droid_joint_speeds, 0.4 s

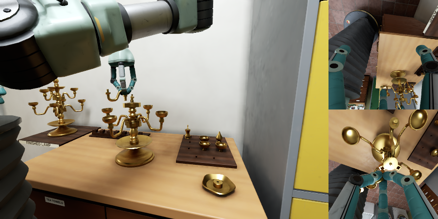R joints 144 68 -126 119 -108 121 -48, 353 -377 1167, -5 -4 -100, -60 -80 6, 4, tips 0 -11 146, 6 4 145, -10 5 146. L joints 89 30 -64 106 -117 125 40, 430 73 1153, -14 -28 -95, 99 4 -15, 142, tips 0 82 147, 71 -41 147, -71 -41 147. Torso joints 430. Base. Camera -234 -348 1198, 94 -28 -18, -29 -96 -2

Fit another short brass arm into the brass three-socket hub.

[-0.03, 0.00, 0.00, 0.00, 0.00, -0.04, -0.03, 1.00, 0.000, 0.003, -0.002, 0.000, 0.002, 0.002, 0.000, -0.003, 0.000, 0.00, 0.00, 0.00, 0.00, 0.00, 0.00, 0.00, 0.00, 0.000, 0.000, 0.000, 0.000, 0.000, 0.000, 0.000, 0.000, 0.000, 0.000, 0.000, 0.000, 0.000]
